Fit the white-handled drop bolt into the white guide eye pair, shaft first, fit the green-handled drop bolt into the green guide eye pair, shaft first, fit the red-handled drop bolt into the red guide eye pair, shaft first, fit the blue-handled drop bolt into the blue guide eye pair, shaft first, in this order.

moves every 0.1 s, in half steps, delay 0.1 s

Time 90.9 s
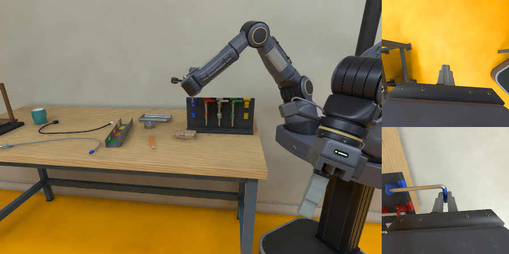C521 R506549552512500599500400500010e560502502 L545571333464591478533534588000e629497390

R502556501
R502548501
R502536501
R502528501
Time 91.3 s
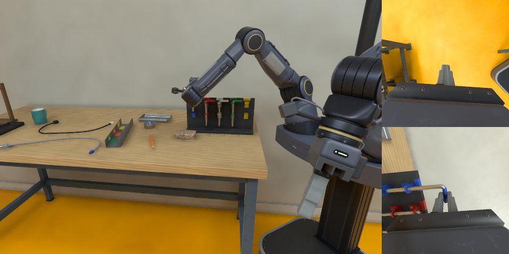C521 R506559551512500599500400500010e556506500 L545571333464591478533534588000e629497390

R502524501
R502514501
hold
hold
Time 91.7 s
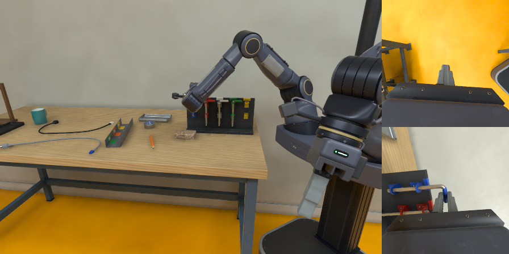C521 R506564551512500599500400500010e554509499 L545571333464591478533534588000e629497390

R502518501
R502538501
R501550502
R501550502
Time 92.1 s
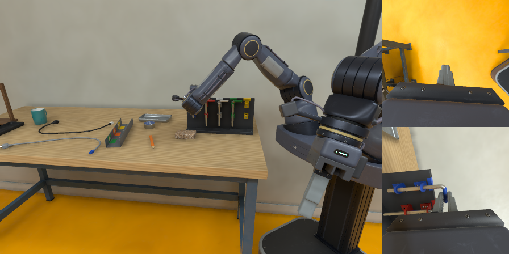C521 R506568551512500599500400500010e553511498 L545571333464591478533534588000e629497389

R502542501
R502528501
R501512502
R502504501
